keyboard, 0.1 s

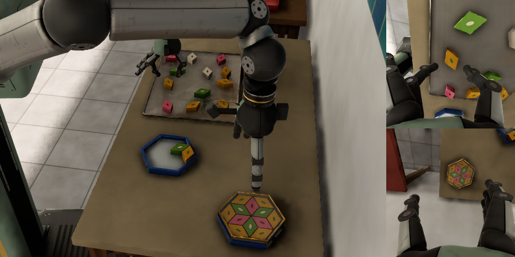R 123 648 666, 0 100 0, -3 0 100, 126, tips 0 -75 145, 23 74 147, 0 74 147, -23 74 147. L -84 879 1315, -2 100 0, 100 2 -2, 49, tips 0 34 145, 23 -103 129, 0 -33 147, -23 -102 129. Base. Camera 1741, 0 65 76, 100 0 0

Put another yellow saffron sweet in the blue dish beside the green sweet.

L> f2 e1
